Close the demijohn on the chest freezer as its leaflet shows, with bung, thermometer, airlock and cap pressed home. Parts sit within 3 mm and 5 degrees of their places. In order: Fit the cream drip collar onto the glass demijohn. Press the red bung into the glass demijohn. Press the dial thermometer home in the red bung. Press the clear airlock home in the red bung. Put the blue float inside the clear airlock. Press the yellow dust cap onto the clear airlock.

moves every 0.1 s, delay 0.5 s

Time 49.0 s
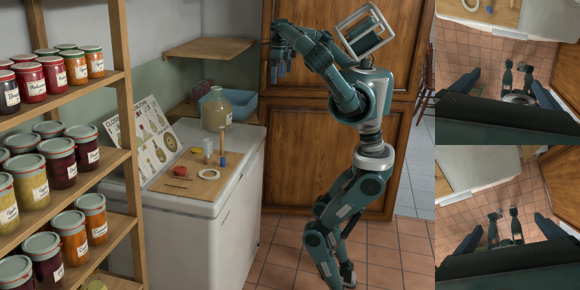C523 R587618755499600500538500592110e641582803 L564604674500600501538499593110e589568605

hold
R500498500 L500498500
R500492500e500492500 L500492500e500492500
R500484500e500483500 L500484500e500483500
R500477500e500478500 L500478500e500478500
R500474500e500477499 L500474500e500477501
R500475500e500477499 L500474500e500478501
R500477500e500479499 L500477500e500479501
R500480500e500481500 L500481500e500480500
R500481500e500480500 L500481500e500480500
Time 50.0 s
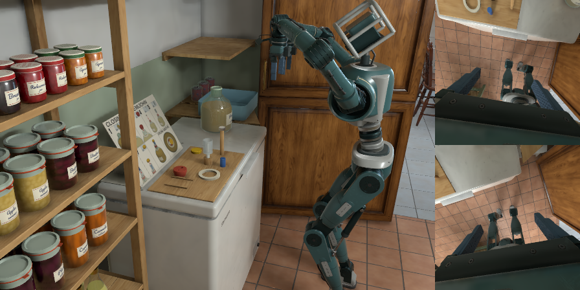C523 R587611755499600500538500592110e641576803 L564598674500600501538499593110e589562605

R500481500e500480500 L500481500e500480500
R500481500e500480500 L500480500e500480500
R500484500e500482501 L500484500e499481499
R500491500e500486502 L500491500e499486498
hold
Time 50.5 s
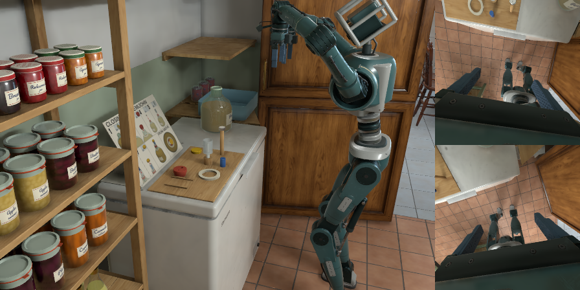C523 R587599755499600500538500592110e641565803 L564585674500600501538499593110e589550605

hold
hold
hold
hold
B503500496
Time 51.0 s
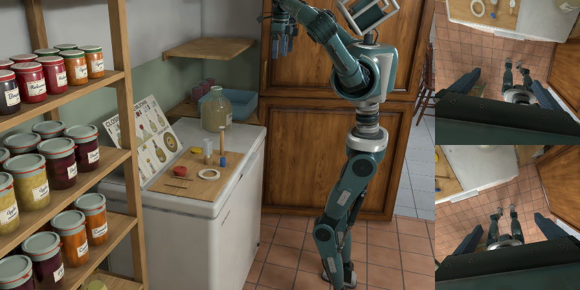C523 R587592755499600500538500592110e641557803 L564579674500600501538499593110e589542605

B513499484
B526496466
B538494451
B546493440
L499500502 B550492435
B550492435
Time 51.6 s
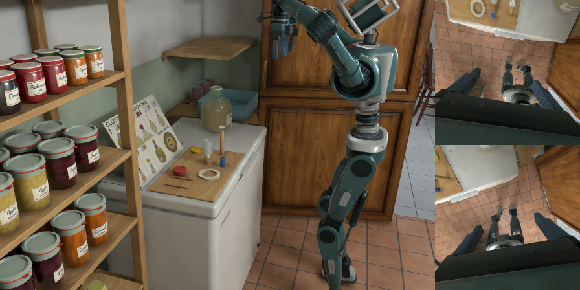C523 R587592755499600500539500592110e641557805 L563579675499600501539499592110e585542607

B546493441
B537495451
B526496466
B513498483
hold
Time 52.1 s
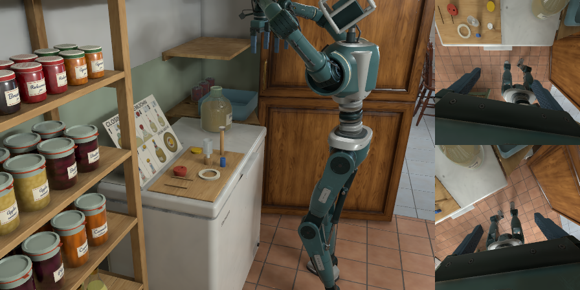C523 R583592784499600500557500582110e647557822 L543579710500600501557499582110e549542642

hold
hold
hold
hold
hold
